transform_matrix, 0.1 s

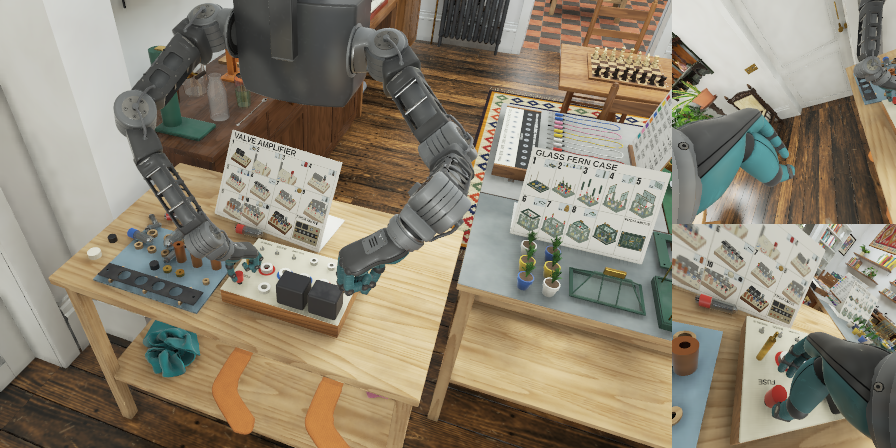R 356 -39 912, -3 -2 -100, -86 51 2, 45, tips 9 14 125, 24 74 125, 6 75 125, -10 40 66. L 652 371 1290, 2 -5 -100, -49 87 -5, 4, tips 15 -33 124, 16 -61 125, 7 -43 74, -10 -40 66. Base. Camera 1247 519 1936, -74 -24 -63, -33 94 3
right matrix: -0.511 -0.859 -0.029 0.356 -0.859 0.511 -0.017 -0.039 0.029 0.016 -0.999 0.912; gripper: 0.045; thumb: 0.009 0.014 0.125; index: 0.024 0.074 0.125; middle: 0.006 0.075 0.125; ring: -0.010 0.040 0.066
left matrix: -0.869 -0.495 0.018 0.652 -0.495 0.867 -0.051 0.371 0.009 -0.053 -0.999 1.290; gripper: 0.004; thumb: 0.015 -0.033 0.124; index: 0.016 -0.061 0.125; middle: 0.007 -0.043 0.074; ring: -0.010 -0.040 0.066
base: 0.000 0.000 0.000

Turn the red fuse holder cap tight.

right matrix: -0.511 -0.859 -0.031 0.345 -0.859 0.512 -0.018 -0.044 0.031 0.017 -0.999 0.912; gripper: 0.034; thumb: 0.016 0.015 0.125; index: 0.024 0.075 0.125; middle: 0.006 0.076 0.125
left matrix: -0.869 -0.495 0.018 0.652 -0.495 0.867 -0.051 0.371 0.010 -0.053 -0.999 1.289; gripper: 0.005; index: 0.015 -0.060 0.125
